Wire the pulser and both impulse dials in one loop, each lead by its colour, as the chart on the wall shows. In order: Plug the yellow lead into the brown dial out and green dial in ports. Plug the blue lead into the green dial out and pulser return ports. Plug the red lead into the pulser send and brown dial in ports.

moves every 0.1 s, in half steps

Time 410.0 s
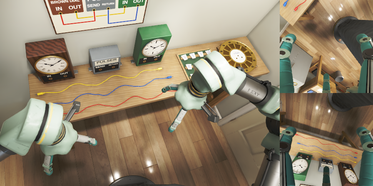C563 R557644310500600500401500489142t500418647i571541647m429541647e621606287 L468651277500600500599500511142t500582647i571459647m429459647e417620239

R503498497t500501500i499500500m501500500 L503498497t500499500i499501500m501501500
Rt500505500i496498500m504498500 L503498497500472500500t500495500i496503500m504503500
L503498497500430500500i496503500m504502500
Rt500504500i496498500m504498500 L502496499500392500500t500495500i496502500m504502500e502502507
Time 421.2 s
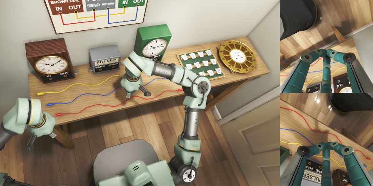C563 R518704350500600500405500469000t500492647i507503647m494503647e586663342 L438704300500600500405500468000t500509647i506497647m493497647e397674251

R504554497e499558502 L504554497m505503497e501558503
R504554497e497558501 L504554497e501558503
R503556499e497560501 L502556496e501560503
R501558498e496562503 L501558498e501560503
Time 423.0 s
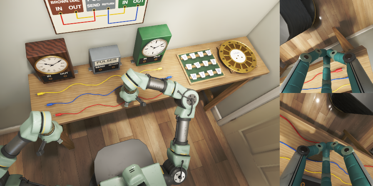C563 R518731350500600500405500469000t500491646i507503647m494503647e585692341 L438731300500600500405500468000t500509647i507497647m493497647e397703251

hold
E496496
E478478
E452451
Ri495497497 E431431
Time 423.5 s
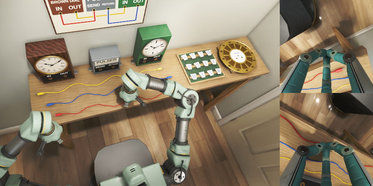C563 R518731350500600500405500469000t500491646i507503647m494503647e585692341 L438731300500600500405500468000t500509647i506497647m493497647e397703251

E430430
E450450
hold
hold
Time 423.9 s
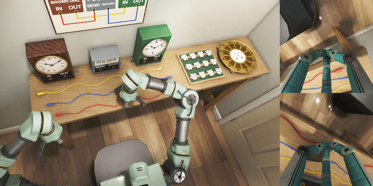C563 R518731350500600500405500469000t500491646i507503646m494503647e585692341 L438731300500600500405500468000t500509647i506497647m493497647e397703251

hold
hold
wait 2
R515492517504500501500 L493490517504500501500
R530484538510500504500 L481480539508500503500
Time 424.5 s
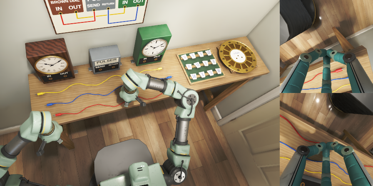C563 R519731350500600500405500469000t500491646i507503646m494503647e585692341 L437731300500600500405500468000t500509647i506497647m493497647e397703251

R548474563517500507500 L468470570513500504500
R562470579521498508500 L459466590519500507500
R570474591523498508500t500504498 L450470603521500508500
R571482595525498508500 L447478609523500508500
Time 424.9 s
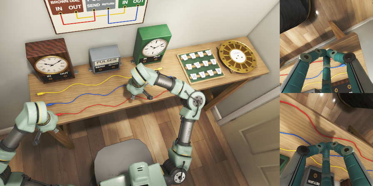C563 R527727362496599510405500468000t500491646i507503646m494503647e594691339 L431727314498600509405501469000t500509647i506497647m493497647e400699255

R571490597525500508500 L445490610523500508500
R573496597525500508500t500504499 L447500611523500508500
R573502597525500506500 L445506610523500508500
R573506597525500506500 L445510610523500510500
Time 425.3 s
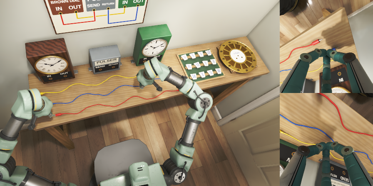C563 R538726379492597523405499468000t500492647i507503646m493503647e604694339 L422726332494598521405501469000t500509647i506497647m493497647e402700262

R571510597527500507500t500504498 L445516608523500508500
R571514597527500509500 L447522609523500508500
R571518597525498508500 L448530607523498508500
R571522595525498508500 L450536603523498508500
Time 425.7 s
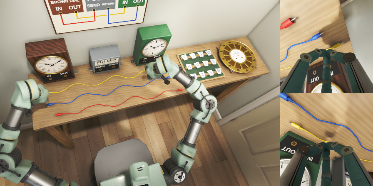C563 R549728396487592537405500468000t500492647i507503647m493503647e612700339 L412730351490594532405500469000t500509647i506497647m493497647e403705270

R569528595525498508500 L457536590519498507500
R568534590525500508500 L463532573515500507500
R560534579521500508500 L476520545512500504500
R550530563517500505500 L488510520
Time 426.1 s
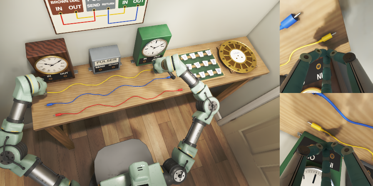C563 R560733412483586548406500467000t500492647i507503647m493503647e620709340 L405735364486590540405500468000t500509647i506497647m493497647e404710277

R530518539512500504500
R515508519
hold
hold
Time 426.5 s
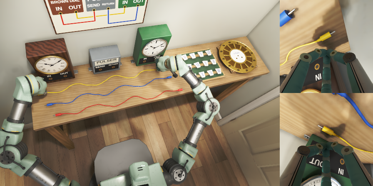C563 R564736417481583552406500467000t500492647i507503647m493503647e622713340 L405736365486590542405500468000t500509647i506497647m493497647e404711277

hold
hold
hold
R498496498 L498498498
R496496497
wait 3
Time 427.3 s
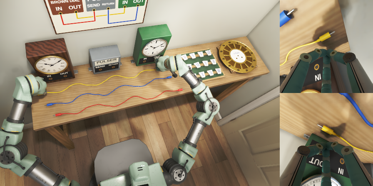C563 R564736417481583553406500467000t500492647i507503647m493503647e622713341 L405736365486590542405500468000t500509647i506497647m493497647e404711277

hold
R498502498494502497500 L500508498500502500500
R498506500488502496500 L502520498500504500500
R496516501487502496500 L500530498
R496524501 L500532500
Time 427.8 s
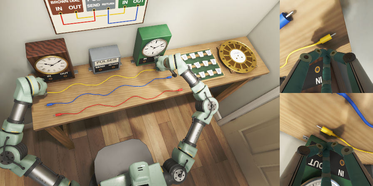C563 R563737418483586549405500468000t500492647i507503647m493503647e619712341 L405739365487590542405500470000t500509647i506497647m493497647e403713276

R498528502 L500526500
R500524500 L502518498
R502518498 L504508488
R501514496 L506502479
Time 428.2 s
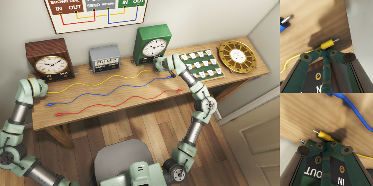C563 R563742418484587547405500468000t500492647i507503647m493503647e619714342 L405743365487590542405500470000t500509647i506497647m493497647e402716276

R501506492 L507498473
R502502488 L507498471
R505500483t500503498 L508498477
R508498479
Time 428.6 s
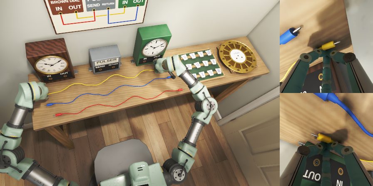C563 R563743417484587547405500468000t500492646i506503646m493503647e621714342 L406743361487590542405500470000t500509646i506497647m493497647e400716272

R508498475m505497497 L503494492
R508498475t500508496i489494494m511494493 L501490496498500500500
R506498477t500513493i483491489m517491489 L500480498492500499500m504503497
R505496481t500514493i482490488m518490488 L500472500487500496500
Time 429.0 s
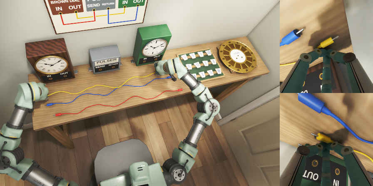C563 R564743413484587547405500468000t500492646i506502646m494502646e624715340 L406742360487590541405500470000t500509646i506497647m493497647e400715272

R506496487 L500474500
R504496490 L502482500492500497500
R503494492m518490488
R501488496498500500500 L500496498t500497498i496503497
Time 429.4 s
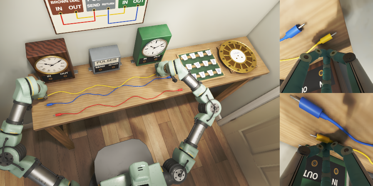C563 R565743411484587547405500468000t500493646i506503646m494503646e625715339 L406739361489593536405500470000t500508646i506497647m493497647e403712275

R500480498492500497500t500513493i482490488m519490488
R498472500487500496500
R498474500488500496500 Li496502498
hold
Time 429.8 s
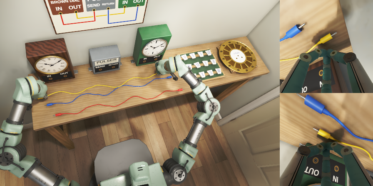C563 R565739411485589543405499468000t500493646i506502647m495502647e622711340 L406739361489593536405500470000t500509646i506497646m493497646e403711275

R500492498
Rt500511495i485492491m515492491
Rt500504498i494497497m506496497
Rt500503498i495497497m505497497
R500496498496500497500t500501498i497498497m503498497 L501496496496500499500t500498499i497502498m503502498
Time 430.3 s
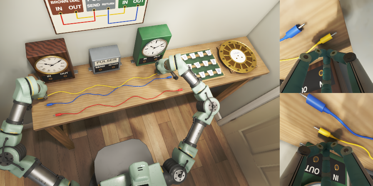C563 R565739411486590542405500468000t500492647i506503647m494503648e621710340 L406739361489593536405500470000t500509646i507497646m493497646e403711275

R503494496488500496500t500495499i503502499m497502498 L501492492488500496500t500504500i504498500m496498500
R505490495481500495500t500489500i511506500m489506500 L500488488479500492500t500512500i512493500m488494500
R508486491473498493500t500488500i513508500m487508500 L499484484472498487500t500513500i514492500m486493500
R510484489467498492500 L499482482466498484500i511493500m490494500
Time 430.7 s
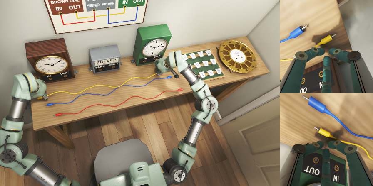C563 R566738411488593533405499468017t500482646i514507646m486507646e617707341 L406738359492596527405501470019t500518646i515492646m485493646e406708278

R510484489465498492500t500496500i505504500 L499480480462498484500t500504500i505497500
R508484489463498492500m498501500 L501480480464498484500
R508484491463498492500 L501482482470498487500m500499500
R508484491465500492500m501500500 L502484486479498490500t500499500i499500500
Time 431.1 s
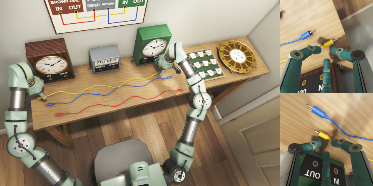C563 R568736409492599513406497467028t500478646i519511646m481510647e605701343 L406735356501600507405504468029t500522646i520489646m480490646e417701286

R508484491471500493500t500501500i499500500 L502490490487498494500
R504488490479500494500 L501494494m501500500
R501490492 Li499500500
hold
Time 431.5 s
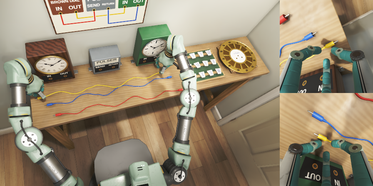C563 R568734408496600499405495468026t500479646i518511646m481510647e591699345 L406734355504600501406504467027t500521646i519489646m481489646e421700290

hold
hold
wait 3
R503502494 L503500496
hold
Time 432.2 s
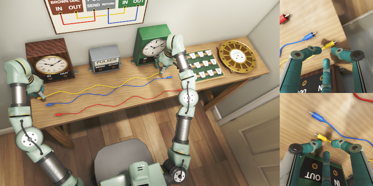C563 R568734408496600498405496468026t500479646i518511646m481510646e590699345 L407734355504600501406504467027t500521646i519489646m481490646e421700290

hold
hold
hold
Lt500507500
hold
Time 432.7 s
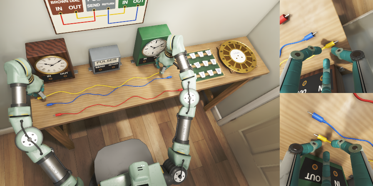C563 R569735407496600498405496468026t500479646i518511646m481510646e591699345 L407734355504600501406504467028t500523646i519489646m481490646e421700290

Lt500507500
Lt500508500
Lt500509501
Lt500509500
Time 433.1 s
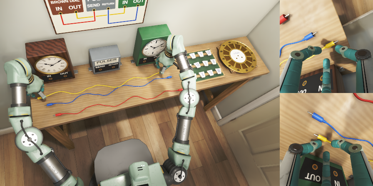C563 R569735407496600498405496468026t500479646i518511646m481510646e591699345 L407734355504600501406504467035t500533646i519489646m481490646e421700290

Lt500506500
hold
hold
hold
Rt500494500
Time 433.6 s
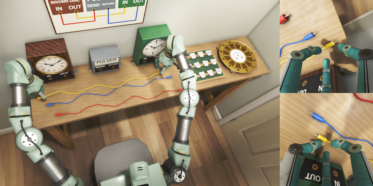C563 R569735407496600498405496468026t500479646i518511646m481510646e591699345 L407734355504600501406504467039t500539646i519489646m481490646e421700290

hold
Rt500493500
Rt500492500
Rt500492500
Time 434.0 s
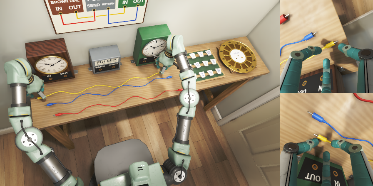C563 R569735407496600498405496468033t500469646i518511646m481510646e591699345 L407734355504600501406504467039t500539646i519489646m481490646e421700290

Rt500491500
Rt500493500
Rt500495500
hold
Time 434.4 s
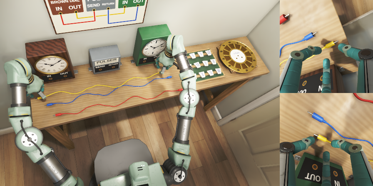C563 R569735407496600498405496468039t500461646i518511646m481510646e591699345 L407734355504600501406504467039t500539646i519489646m481490646e421700290

hold
hold
R501506496 L501512496
R501514496 L501526496
R501522496500502500500 L501536496502498500500
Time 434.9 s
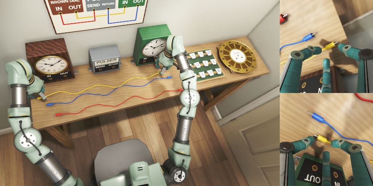C563 R569735407496600499406496468039t500461646i518511646m481510646e592699345 L407736355504600501406504467039t500539646i519489646m481490646e420701289

R501524496 L501538496
L501530496
R501508496 L501524496
L501518496
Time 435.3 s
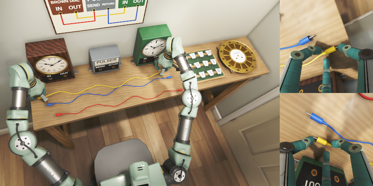C563 R569739407496600498405496468039t500461646i518511646m481510646e595701345 L406742355504600502406504466039t500539646i519489646m481490646e415704287

L501514496
L500510498
L502504498
Lt500500501
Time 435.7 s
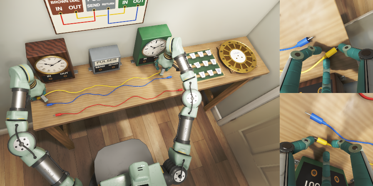C563 R569739407496600498405496468039t500461646i518511646m481510646e595701345 L406743355504600502406504466039t500539646i519489646m481490646e414706286

L502502498
hold
hold
Li496502501m504502501
hold
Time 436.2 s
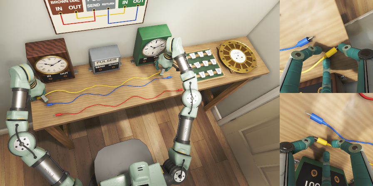C563 R569739407496600498405496468039t500461646i518511646m481510646e595701345 L406743355503600502406504466037t500539647i517490647m483490647e414705287

hold
Li496502500m504502500
Li496502500m504502500
Lt500499499m504502500
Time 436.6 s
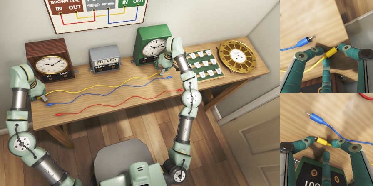C563 R569739407496600498405496468039t500461646i518511646m481510646e595701345 L406743355503600502406504466030t500539647i513492647m487493647e414705287

Li496502500m504502500
Li496502500m504502500
Li496503500m504503500
Lm503502499
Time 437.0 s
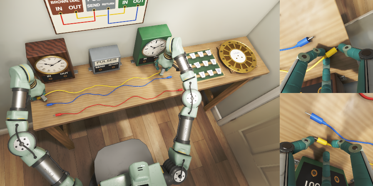C563 R569739407496600498405496468039t500461646i518511646m481510646e595701345 L406743355503600502406504466025t500539646i509495648m491495648e414706287

Lt500499501i496503500m504502499
Li495503499m506503498
Lt500498502i494503498m507503497
Li494503496m507504496
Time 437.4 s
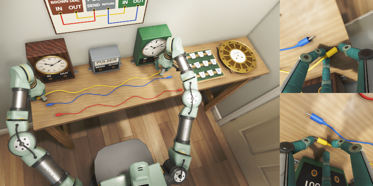C563 R569739407496600498405496468039t500461646i518511646m481510646e595701345 L407743355503600502406504466021t500540647i507496648m493496647e414706287

Lt500497500i496502497
Lt500496499i498501498m504503497
Lt500496498m502501498
Lt500497498i499500499m499499500
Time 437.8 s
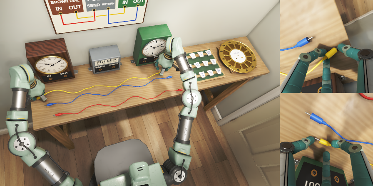C563 R569739407496600498405496468039t500461646i518511646m481510646e595701345 L406743355503600502406504466019t500537646i507497647m494497646e414705287

Lt500498498i499499500m499499501
R499504496 Lt500501499
R497514495502496500500 Lt500503500
R495524495 Lt500504501i500499500
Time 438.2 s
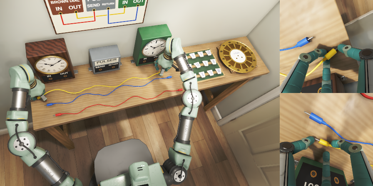C563 R568740407496600499405496468039t500461646i518511646m481510646e596702345 L406744355504600502406504466020t500538645i507496647m493496647e414706287

R497526495 Lt500504503m500499500
R499520496500498500500 Lt500502503m501499500
Lt500501503
R498504498 Lt500500502
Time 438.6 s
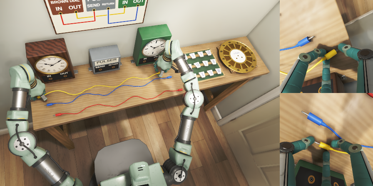C563 R568743407496600499406496466039t500461646i518511646m481510646e598703346 L407743355503600502406504466022t500539648i508495647m493495647e414705287

Lt500500501
Rt500500501 Lt500501499i499501500
R500502498t500501501 Lt500502498
Lt500504498m500501500
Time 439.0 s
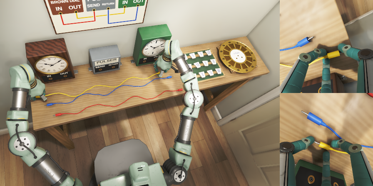C563 R568743407497600499406497466039t500460647i518511646m481510646e598703346 L407743355503600502406504466021t500539646i508496647m493496647e415706287

Rt500502501 Lt500504498
Ri497498501m504498501 Li499500499
Lt500501500
Rt500501500i497498501 Lt500498501m501500499
